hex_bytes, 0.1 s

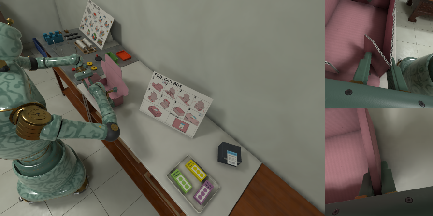R -190 949 769, 31 91 27, 66 -1 -75, 9. L -364 932 891, 52 61 -60, -76 0 -65, 27. Base. Camera 981, 13 76 63, 99 -17 0

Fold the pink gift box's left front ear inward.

800800800800800800FFF81982B814800800800FFF800800800
